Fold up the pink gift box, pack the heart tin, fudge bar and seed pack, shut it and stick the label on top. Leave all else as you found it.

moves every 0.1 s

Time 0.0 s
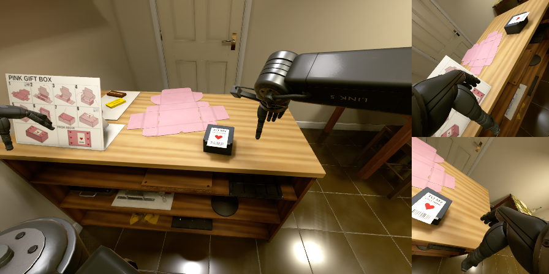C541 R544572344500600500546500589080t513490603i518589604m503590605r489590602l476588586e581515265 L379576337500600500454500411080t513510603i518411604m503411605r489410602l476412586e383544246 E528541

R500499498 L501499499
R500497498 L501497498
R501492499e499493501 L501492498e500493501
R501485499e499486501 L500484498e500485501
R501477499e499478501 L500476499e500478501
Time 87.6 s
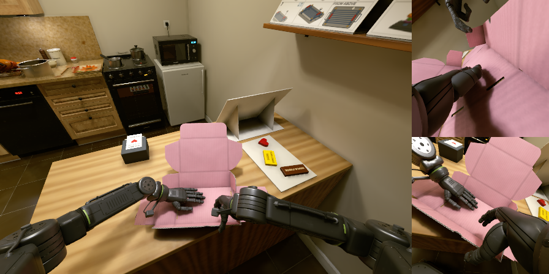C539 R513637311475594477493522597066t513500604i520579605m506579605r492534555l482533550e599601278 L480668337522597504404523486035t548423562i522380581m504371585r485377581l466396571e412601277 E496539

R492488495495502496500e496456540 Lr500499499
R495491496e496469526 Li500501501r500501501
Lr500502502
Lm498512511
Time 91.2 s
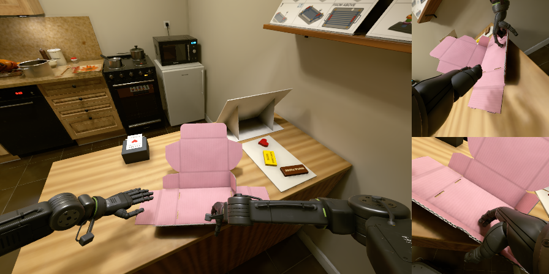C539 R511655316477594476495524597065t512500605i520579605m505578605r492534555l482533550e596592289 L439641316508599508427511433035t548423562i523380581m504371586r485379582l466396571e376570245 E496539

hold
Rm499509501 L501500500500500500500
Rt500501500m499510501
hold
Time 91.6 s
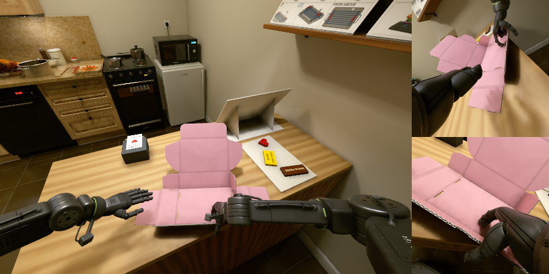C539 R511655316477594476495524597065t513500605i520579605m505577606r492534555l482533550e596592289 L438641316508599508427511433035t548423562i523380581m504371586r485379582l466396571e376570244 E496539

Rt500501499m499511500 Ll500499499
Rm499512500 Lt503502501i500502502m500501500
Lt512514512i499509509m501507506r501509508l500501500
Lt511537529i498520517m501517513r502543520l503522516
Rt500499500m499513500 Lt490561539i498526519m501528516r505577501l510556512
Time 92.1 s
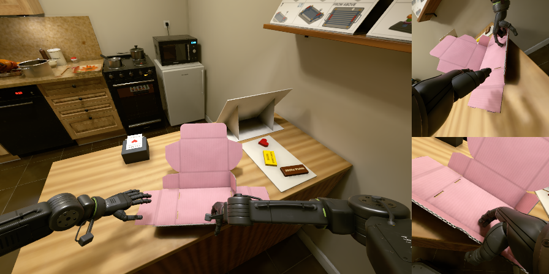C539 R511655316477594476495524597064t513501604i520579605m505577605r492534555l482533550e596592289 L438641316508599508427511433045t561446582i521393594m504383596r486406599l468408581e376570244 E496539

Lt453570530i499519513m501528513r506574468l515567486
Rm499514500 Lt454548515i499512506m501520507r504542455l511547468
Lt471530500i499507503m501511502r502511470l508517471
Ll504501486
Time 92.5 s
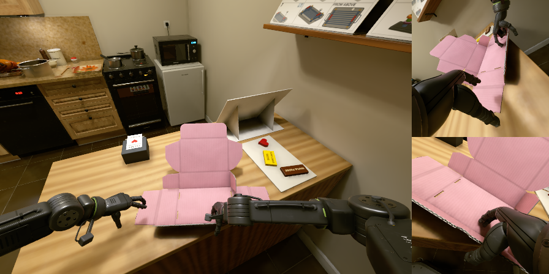C539 R511655316477594476495524597065t513500604i520579605m505577605r492534555l482533550e596592289 L438641316508599508427511433080t516506605i520412605m505409605r492466557l481468555e376570244 E496539

Rm499514500 Lt496503499i500501500m500503500l501500494
Rm498515500 L505499512499495501500t496492500i500506500m500507500
L511497531497488502500t497486501i500511501m500512500
L516495548496482503500t499488500i500513500m500512500
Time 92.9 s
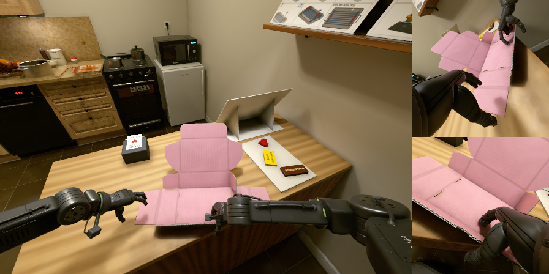C539 R511655316477594476495524597065t513500604i520579605m505578605r492534555l482533550e596592289 L440641322506600506432509427066t513499605i520420605m506419605r492466556l482468551e378572248 E496539

Rm499515500 L518493556496479503500t500496500i500506500m500511500e520516545
L518493558496478503500t500497500i500504500m500505500
L518493558497478503500t500496500m500501500
Rm499516500 L516499558497481503500t500491500i500504500m500501500r500500498l500500498
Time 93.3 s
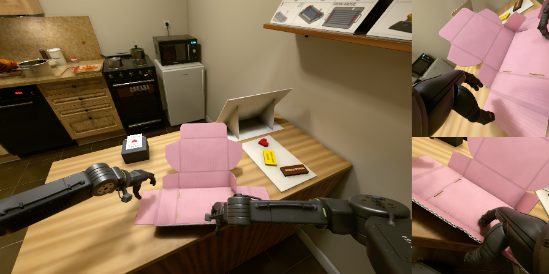C539 R511655315477594476495524597065t513500604i520579605m505578605r492534555l482533550e596592289 L446638342502600501453502412055t513493605i520426605m506425605r492466556l482468551e385577263 E496539

L513508557499486503500t500498500i500502500m500502500r500500499l500500499
L512521551500492502500t500503500i501500500m500502500
R501505499m498517500 L514533540i500499500r500500501l500500501
L517533520t500503500i500499500
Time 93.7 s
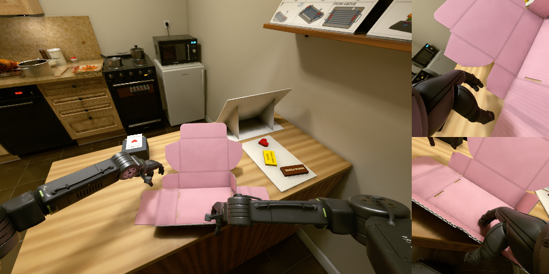C539 R511655315477594476495524597065t513500604i520579605m505577605r492534555l482533550e596592289 L451646358501600500462500408054t513494605i520427605m506427605r492466555l482468550e398583277 E496539

L517524500
Rt500500501 L513508482
Rm498518500 L508494471
L509487466e483496484
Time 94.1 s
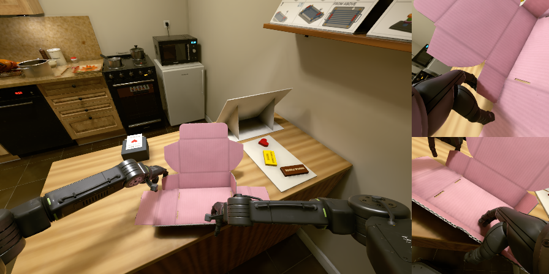C539 R511655315477594476495524597066t513500605i520579605m505578605r492534555l482533550e596592289 L455648352500600501462501407055t513494605i519426605m506427605r492466555l482468550e399587276 E496539

L516487465501500499500e486497486
Rm499518499 L525491470503499498500i501501500
L533495476504497498500
L539500483505494498500
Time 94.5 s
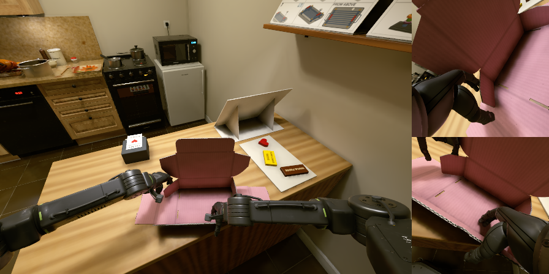C539 R511655315477594476495524597066t513500605i520579605m505579605r492534555l482533550e596592289 L463646342502600505465505407054t513494605i519427605m505428605r492466556l482468550e396588272 E496539

L542503490505492498500i501501500
L542508498506490498500
L540513505506490498500i502500500
L533515510506491499500
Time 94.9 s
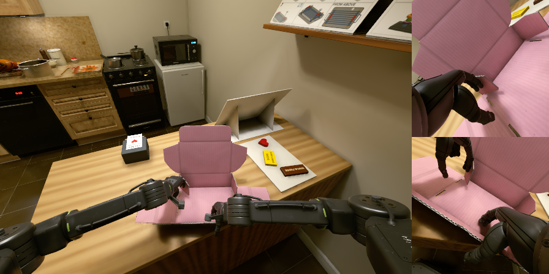C539 R511655315477594476495524597066t513500605i520579605m505579605r492534555l482533550e596592289 L477649342503599512476513404054t513494605i520428605m506428605r492466556l482468550e405597274 E496539

L523513511504493499500
L514510511503494499500
L510509510503496499500i500499500e515507505
L507507508503497500500i500498500e511504504
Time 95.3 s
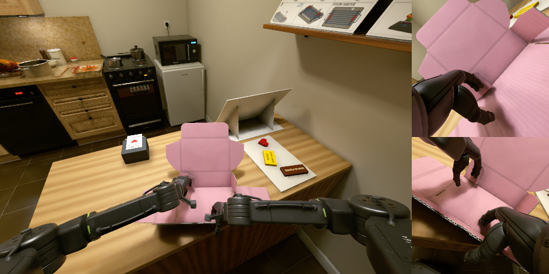C539 R511655315477594476495524597066t513500605i520579605m505579605r492534555l482533550e596592289 L482652346503599516483517403054t513494605i521428605m506428605r492466556l482468550e412602276 E496539

Rm499516499
hold
L500501500i500498500
Li499498500
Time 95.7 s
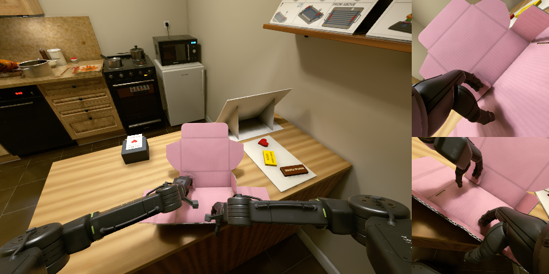C539 R511655315477594476495524597066t513500605i520579605m506579605r492534555l482533550e596592289 L483653347503598518484518403054t513494605i521427605m506428605r492466556l482468550e414603277 E496539

Rm498516499
hold
hold
Rm498515499 L499501502
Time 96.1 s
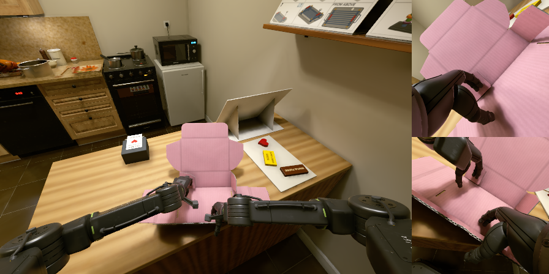C539 R511655315477594476495524597066t513500605i520579605m505579605r492534555l482533550e595592289 L483653347503598518484518403055t513494605i520427605m506428605r492466556l482468550e414603277 E496539

hold
hold
hold
Li500500501
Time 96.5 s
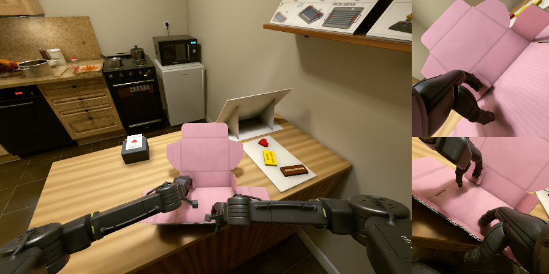C539 R511655315477594476495524597066t513500605i520579605m505579605r492534555l482533550e595592289 L483653347503598518484518403055t513494605i520427605m506428605r492466556l482468550e414603277 E496539

hold
L491493494498503500500
L476483485496508501500
L460477483493513502500i500500499
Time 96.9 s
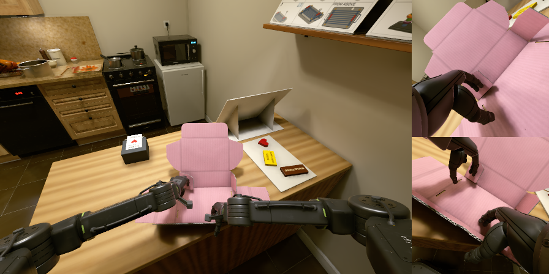C539 R511655315477594476495524597066t513500605i520579605m505579605r492534555l482533550e595592289 L478650344503599515478515404054t513494605i520427606m506427605r492466556l482468550e410601276 E496539

Rm498515500 L448479489491516502500
L444486498491517503500
L445492504492516503500
Rm499514500 L453497493494514502500e471469486
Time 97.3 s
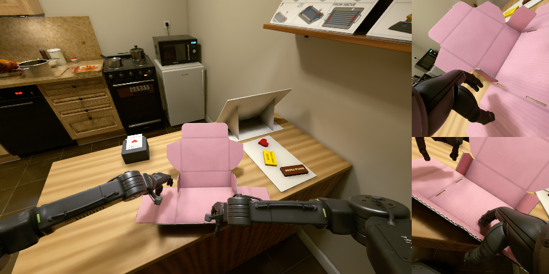C539 R511655315477594476495524597066t513500605i520579605m505579605r492534555l482533550e596592289 L460645343501600505459505409054t513494605i520427605m506427605r492466556l482468550e396588271 E496539

L465500472495513502500
L474503452495512502500
L479504442495511502500
L481505439495511503500
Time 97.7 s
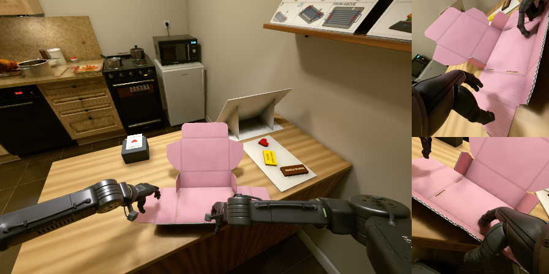C539 R511655315477594476495524597066t513500605i520579605m505579605r492534555l482533550e596592289 L450646327499600500447499415054t513494605i520427605m506427605r492466556l482468550e385580261 E496539

L481505440495511503500
Rm499514500 L485506440496510502500
L492507439496508502500
L503507442
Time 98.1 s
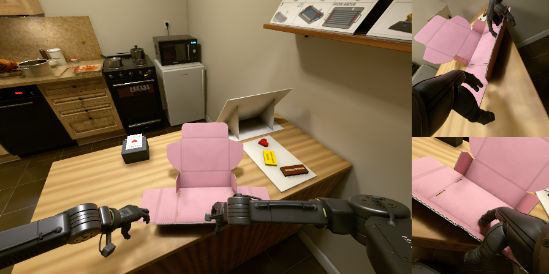C539 R511655316477594476495524597066t513500605i520579605m505579605r492534555l482533550e596592289 L445648306496600496438495422054t513494605i520427605m506427605r492466556l482468550e378575248 E496539

L515508447
L527507462499501500500
L538506483e510520515
Rm499513500 L533501506499497498500
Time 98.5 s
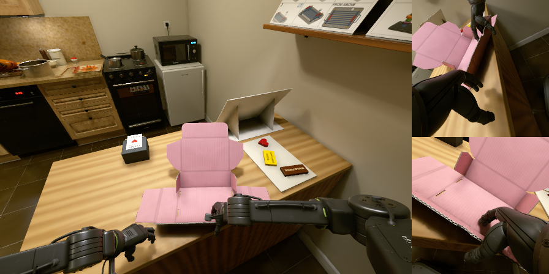C539 R511655316477594476495524597066t513500605i520579605m505580605r492534555l482533550e596592289 L454651294496600495437494423054t513494605i520427605m506427605r492466556l482468550e378578245 E496539

L518496524497491497500
L503492532496485495500
Rm499513500 L498491533496481494500
L500491529497480493500
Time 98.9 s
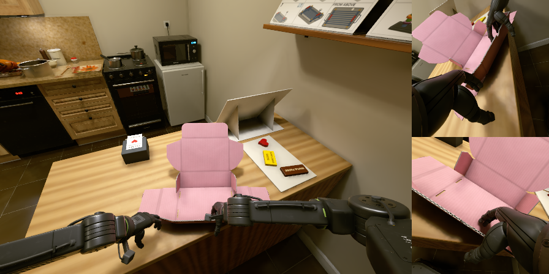C539 R511655316477594476495524597066t513500605i520579605m505579605r492534555l482533550e596592289 L456648304503600491451493413054t513494605i520427605m506428605r492466556l482468550e381581251 E496539

L505491525497480492500m499499500
L511493520497479492500
L517494516497479492500m500498500
L522495512498479492500m500498500
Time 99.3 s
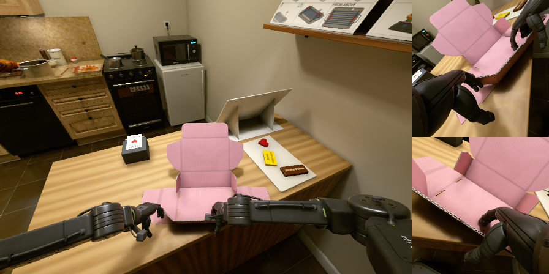C539 R511655316477594476495524597066t513500605i520579605m505579605r492534555l482533550e596592289 L461646311516598489474493404054t513494605i520428605m505427605r492466556l482468550e384584255 E496539

L525495509499480492500
Rr500499501 L525498507499483493500e515518512
Rm499512500 L524503504499487493500e514517511
L523507503499490493500i501499500m500501500
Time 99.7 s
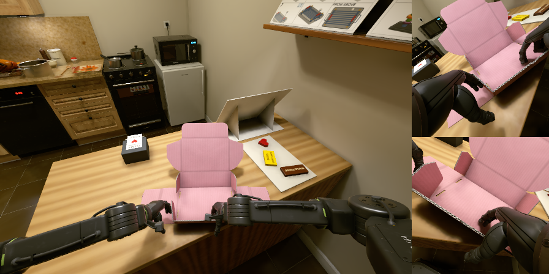C539 R511655316477594476495524597066t513500605i520579605m505579605r492533556l482533550e596592289 L469645313526596492493493400055t513494605i519428605m505427605r492466556l482468550e389591259 E496539

L522509502499491493500
Rr500501499 L522509502499492494500
L522510501499492494500
L518508501499494495500
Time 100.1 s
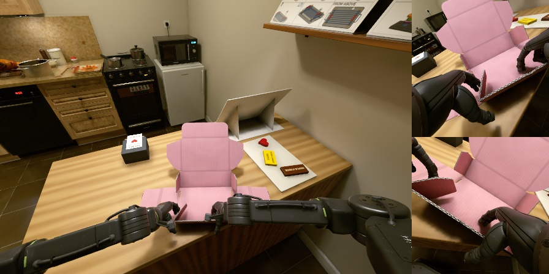C539 R511654316477594476495524597066t513500605i520579605m505579605r492534555l482533550e596592289 L477648314535594494503492400054t513494605i520427605m505427605r492466556l482468550e394597260 E496539

hold
hold
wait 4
L501500499
hold
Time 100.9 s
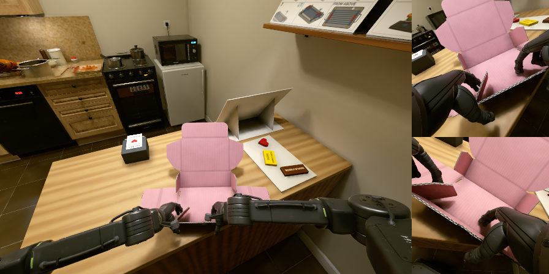C539 R511654316477594476495524597066t513500605i520579605m505579605r492534555l482533550e596592289 L479649314536593494505492400055t513494605i520427605m505427605r492466556l482468550e396599261 E496539

hold
hold
L505500508t500498500m500503500
L509499515t500492500m500509500
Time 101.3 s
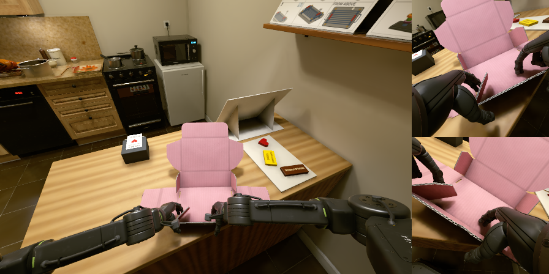C539 R511654316477594476495524597066t513500605i520579605m505579605r492534555l482533550e596592289 L480649315536593494505492400053t513493605i520427605m505429605r492466556l482468550e396599261 E496539

L512499513t500489500m500512500
L511499506t500489500m500512500
L510499499t500503500m500512500
L509499497t501499499i500502500m500501499
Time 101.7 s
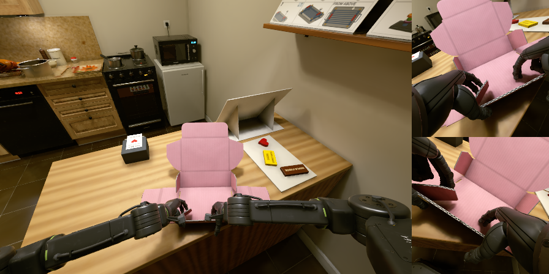C539 R511654315477594476495524597066t513500605i520579605m505579605r492534555l482533550e596592289 L483649317536593494505492400040t512487605i520427605m505442606r492466556l482468550e399601264 E496539

L508499496t501490498i499507500m500502498r500500498l501499498
L507499496t501485498i499508500m500502498l501500498
L506500496t501490499i499505500m500503499r500500497l501500498
L505500496t501491498i500507499m500509498l500500498
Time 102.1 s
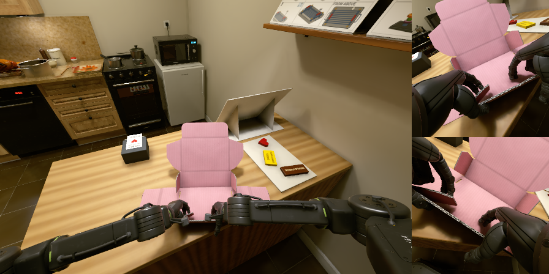C539 R511654316477594476495524597066t513500605i520579605m505579605r492534555l482533550e596592289 L485648316536593494505492400025t513476603i519434605m505443604r492466553l483467548e401602265 E496539

L505499496t501492498i500507499m500510498r500500498l500500498
L504499496t501491498i500507499m500510498r500500498l500500498
L503499496t502490497i500506499m500507498r500500498l500500498
Rm498512501 L503499496t502496500i500502500m500503500r500500498
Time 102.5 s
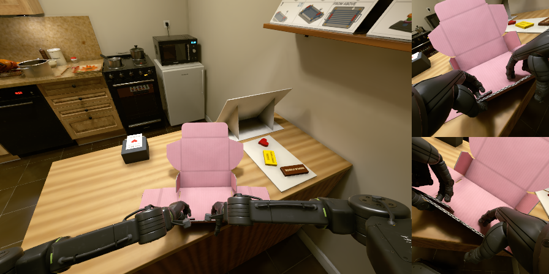C539 R511654315477594476495524597066t513500605i520579605m505579605r492534555l482533550e596592289 L486648315536593494505492400012t512471602i519443604m505449603r492467551l482467546e402603264 E496539

L503500496t502494499i500502500m500505499r500500498l500499498
L503500496t502493498i500502500m500507498
L503500496t503490497i500503500m500508497r500499498
L503500497t503488496i500504499m499510496l500499499
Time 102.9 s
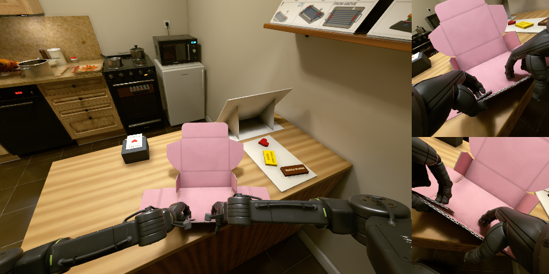C539 R511654315477594476495523597065t513500605i520579605m505578605r492534555l482533550e596592289 L487648314536593494505492400011t512471603i519445604m505449604r492466548l482466544e402603264 E496539

Rm499513500 Lm499511495
Lt503486495i499505499m499514495r499499499l500499499
Lt504486495m500514494
Rt500501500i500496501m500504501 Lt503489497i500502500m500511496
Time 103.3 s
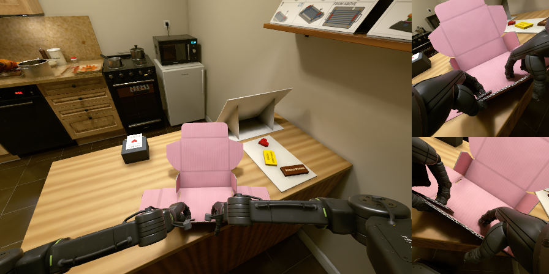C539 R511654315477594476495524597065t513500605i520579605m505578605r492534555l482533550e596592289 L487648314536593495505492400008t512470603i519449603m505448605r491465547l482465543e402603264 E496539

Rt500507499i500491500m500493500 Lt501497499i500499500m500504499r501500500
Rt500510500i500488500m500489500 Lt499501500i501498500m499499500
Rt500510500i500490500m500488501 Lt500502500i500497500m500498500
Rt500499500i500488500m500488501 Lt500502500i500497500m500497500
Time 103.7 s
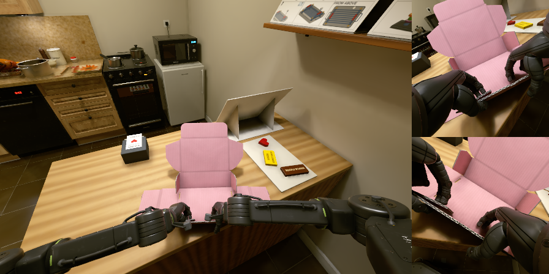C540 R511655315477594475495524597045t513509605i520566606m505568605r492534555l482533550e596592288 L487648313536593494505492400012t511472603i519447603m505447605r492465547l482465543e402603263 E496539

Ri500495500m500489501 Lt500503500i500497500m500497500
Ri500495500m500495500 Lt500507500i500493501m500492500r500501501l500500501
Rt500501500i500499500m500501500 Lt501514501i501486502m500485500l500502502
Rt500514500i500494499m500498499r500500499l500500499 Lt501519502i501481502m500479500r499501505l500502505
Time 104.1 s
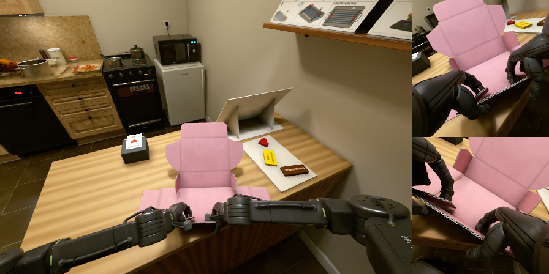C539 R511656315477594474495525597042t513506604i520560605m505561605r492534555l482533550e596592288 L487648313536593494505492400034t512482604i520435605m505435605r493466548l482466544e402603263 E496539

Rt501525497i499489497m499492497r500500497l500500498 Lt501521501i500477500m500481500l500501503
Rt502531493i499486496m499488496 Lt501517500i500480499m500487500
Rt501522494l500500498 Li500489499m500494500r500500502l500500501
Rt500514496i498484495m500483494r500500498l501500498 Li500499500r500500503
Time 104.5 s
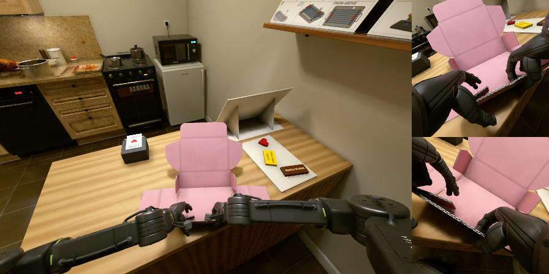C540 R511655315477594475495525597010t515531600i519552604m505556603r492535553l482533548e595592288 L487648313536593494504492400072t513501604i520413605m505419605r492466552l482467547e402603263 E496539

Rt499503501i499490498m500489498r500500498 Lt500502500i500505501l500500501
Rt498495503i499494499m500494499r500500498l500500498 Li500505500r500500504l501500501
Rt498492503i500498500m500498500r500500498l500500498 Li500503500r500500504l501500501
Rt499492502i500499500m500500501r500500498 Lr500500505l500500501
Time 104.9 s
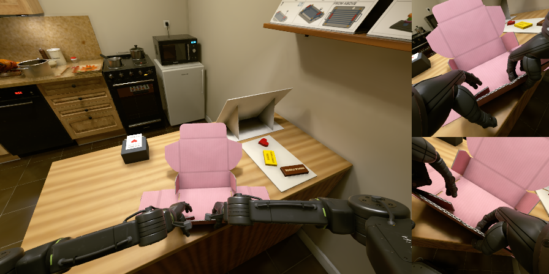C539 R511655315477594475495524597013t513524603i519550604m506552603r492535550l482533545e596592288 L487647313536593494504492400071t513502604i520419605m505419605r492467553l482467548e402603264 E496539

Rt499493501i501500500m500501501r500500498l500501498 Lr500500505l500500501
Rt500495501i500501500r500501498l500501499 L500500500r499499506l500500501
Rt500497501m500501501r500501500l500501500 L501491505e500493507
Rt500498501i500501501r500500501l500500502 L500479511500502499500
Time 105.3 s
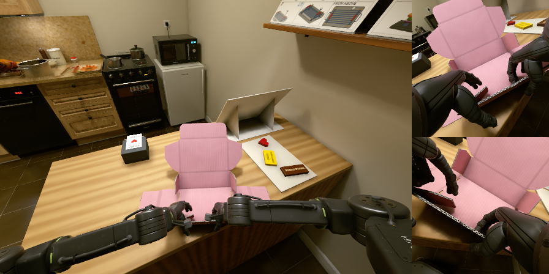C539 R511655315477594475495525597023t512517604i519551604m506554605r492535549l482534544e596592288 L487646314536593494504491400071t513502604i520419605m505419605r491466558l482467550e402603264 E496539

Rt500499500i500502501r500499503 L494467514501507497500r500499502
Rl500499503 L485462514501512495500r500500499
R500499498m500501500r500499502 L476466513501516492500
R500497498499500500500r500500502 L470474513500518490500r500500498
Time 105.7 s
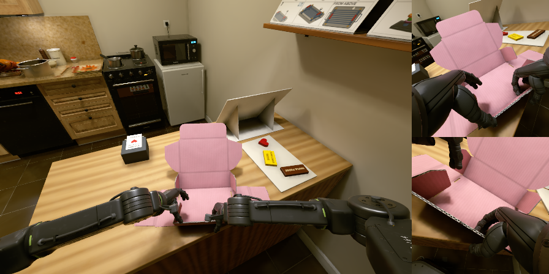C540 R511656315477594474495525597026t513515604i519553605m506555605r492534552l482533547e595592288 L482635319541591489489492401071t513502604i520419605m505419605r491466558l482467550e395594266 E496539

R500497500497500500500t501500500l500500501 L467484514499519489500r500500498
R501498501496500500500 L465491515499520490500
R501500502494500500500t500499500r500500501l500500501 L465495516499520490500r500500498
R501501503494500500500 L464497517499519490500
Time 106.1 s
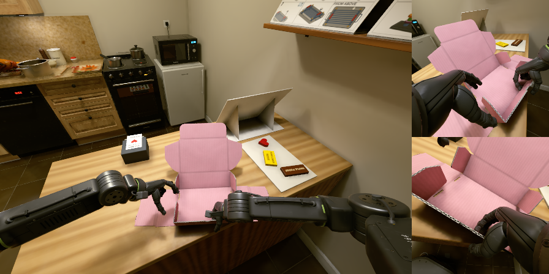C540 R511655315477592469495530595027t513515604i520553605m506556605r492534553l482533548e596592289 L470631324547585476465493407071t513502604i520419605m505419605r491466556l482467550e387583262 E496539

R501501503494501500500 L465497518499519489500
R501501503494501500500 L466497517499519489500
R501501502494501500500 L469498516499518489500
R501502502494500499500r500500501 L474499515499514488500
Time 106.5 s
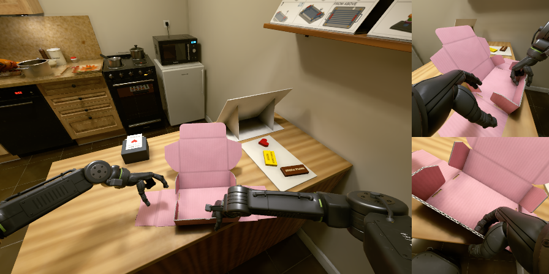C540 R512655316477590463496537593028t513514604i519553605m506556605r492534554l482533549e595591290 L458631330551578464444498417071t513502604i520419605m505419605r491466556l482467550e387582262 E496539

R501502503494500499500 L483505515498504487500
R501502503494500500500t500502500 L493510516497494486500
R502503503494500500500i500499500 L499514516495487486500
R502503502493500500500t500507500i500506500m500503500r500500501l500500501 L501515516494485486500
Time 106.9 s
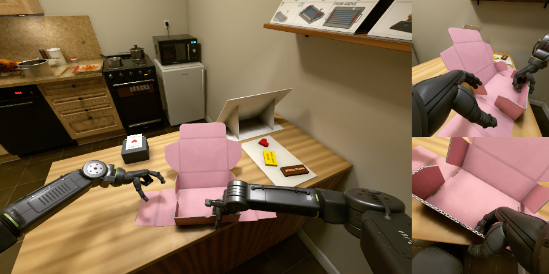C539 R512656317477587457496544590027t513514604i519553605m506555605r492534555l482533549e594590291 L456633336566567465450503414071t513502604i520419605m505419605r491466556l482467550e391588264 E496539

R502503502493501500500t499508500m500504500 L501515516494484486500
R502504502494501500500t499509500m499505501e495497505 L501516516494484486500
R502504502m499506501 L502516516494484485500
R502504500498500500500t499506500m500506502r499499501 L502515516494484485500
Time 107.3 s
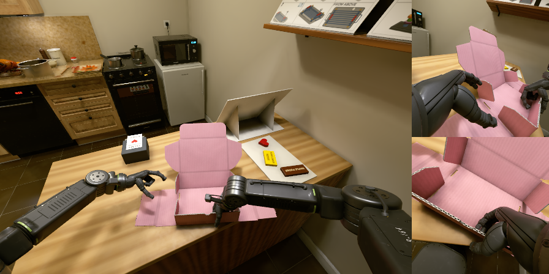C539 R512656318477585452497549587025t513519604i519558605m505556604r492534555l482533549e592589293 L456638342582551474468504405071t513502604i520419605m505419605r491466556l482467550e395596263 E496539

R502504500m500507502 L502515516494483486500
L503516516494483486500
Rt500505500m500507503 L503516516494484486500
Rm500508503r500499500 L503516516494484486500e524527495
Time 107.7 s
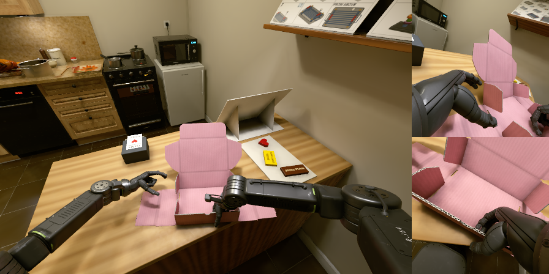C539 R512656318478585452497549587025t512519605i519559605m505556604r491534556l482533550e592589293 L457643349593534488487501401071t513502604i520419605m505419605r491466556l482467550e401603263 E496539

L503516516494484486500e526528495
Rm500509503 L503516515495484486500e527526494
Rt500506499m500510503 L503511510496489490500e519517496
hold
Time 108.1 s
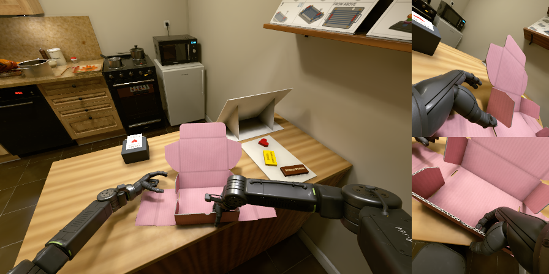C539 R512655318478585452497548587025t512520605i519559605m505556604r491534556l482533550e592589293 L458647354598519502503495400071t513502604i520419605m505419605r491466556l482467550e410612261 E496539

Rt501506499m501511503r501499499
hold
Rm501512503
Rt500504500
Rt499503500m500513503
Rm500514503 Lt512513497i498494499m499489499r500502495l501501496
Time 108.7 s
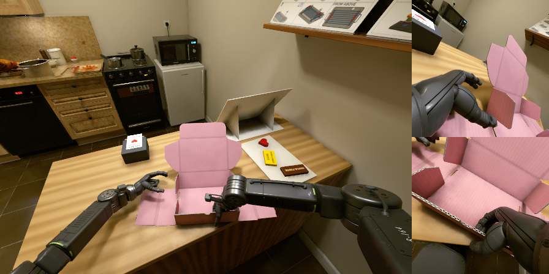C539 R512655318478585452497549587024t513521604i519559605m505556604r492534556l482533550e592589293 L458647354598519503504495400072t513503604i520419605m505418605r491466555l482467549e410612261 E496539

Lt511517495i499488496m499487498
Rt499503500m501515503 Lt512517493i500488496m499487497
Lt508514492i501488495m499488497r500501497l500501499
Rm501516503r500499499 Li501488495
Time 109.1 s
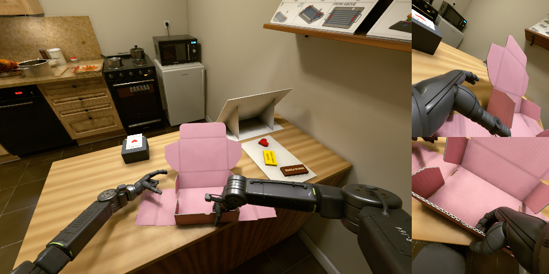C539 R512655318478585452497549587025t513520605i519559605m505556604r492534556l482533550e592589293 L458647354598519503504495400080t528524597i519403600m503401602r492468550l482468545e410612261 E496539

Li501490495m500494499
Rm500517504r499498498 Lt501502499i500492495m500495499
Li500495497m500495499
Rm500518504 Lm500495499
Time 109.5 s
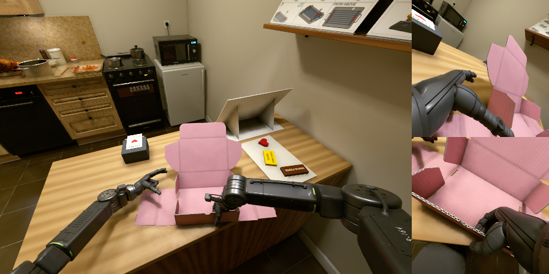C539 R512655318478585452497549587025t512520605i519559605m505556605r491534556l482533550e592589293 L458647354598519503504495400080t530526595i520393594m503394601r492469550l482468545e410612261 E496539

Lm500496499
Rm501519504 Lm500496499
Rm501520503
Rr501499498
Rm501521503
L502501499500499500500
L506502497500497500500
